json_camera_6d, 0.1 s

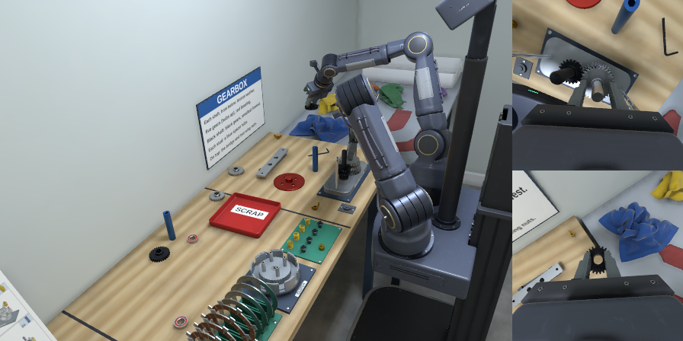R 235 -292 1745, -21 48 85, 86 -32 39, 25. L 347 -66 1517, -13 83 54, 17 -52 84, 41. Base. Camera 860, -9 -85 -52
{"right": {"position": [0.235, -0.292, 1.745], "rotation": [-0.464, -0.816, 0.344, 0.861, -0.324, 0.392], "gripper": 0.025}, "left": {"position": [0.347, -0.066, 1.517], "rotation": [-0.978, -0.195, 0.074, 0.167, -0.521, 0.837], "gripper": 0.041}, "base": [0.000, 0.000, 0.000]}

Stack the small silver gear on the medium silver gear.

{"right": {"position": [0.235, -0.292, 1.744], "rotation": [-0.464, -0.816, 0.343, 0.861, -0.325, 0.392], "gripper": 0.001}, "left": {"position": [0.321, -0.097, 1.504], "rotation": [-0.975, -0.207, 0.077, 0.176, -0.518, 0.837], "gripper": 0.041}, "base": [0.000, 0.000, 0.000]}
